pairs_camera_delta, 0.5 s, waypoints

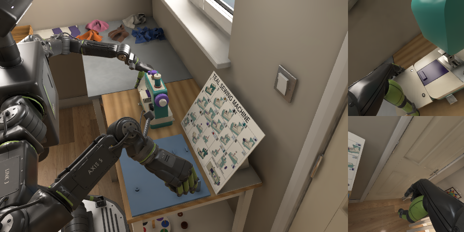R 21 188 769, 18 78 59, 94 5 -35, 23, tips 15 20 124, 15 73 125, 7 44 74, -10 40 66, -22 39 59. L -139 -167 1556, 1 78 63, -95 20 -24, 96, tips 15 16 121, 21 -106 124, 4 -105 126, -13 -105 122, -28 -99 105. Base. Camera 930, -1 -77 -64

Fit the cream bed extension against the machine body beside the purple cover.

R: position x=+0 y=+0 z=+0 rotation rx=+0.0 ry=+0.0 rz=-0.1 grip=+1 thumb thumb_x=+0 thumb_y=-1 thumb_z=+0 index index_x=+0 index_y=+0 index_z=+0 middle middle_x=+0 middle_y=+0 middle_z=+0 ring ring_x=+0 ring_y=+0 ring_z=+0 little little_x=+1 little_y=+0 little_z=+0 | L: position x=+0 y=+1 z=+1 rotation rx=+0.0 ry=+0.1 rz=-0.1 thumb thumb_x=-1 thumb_y=+10 thumb_z=-6 index index_x=+0 index_y=-9 index_z=-6 middle middle_x=+0 middle_y=-11 middle_z=-6 ring ring_x=+0 ring_y=-9 ring_z=-4 little little_x=+0 little_y=-9 little_z=-6 | base forward=+0 left=+0 turn_left=+0.0
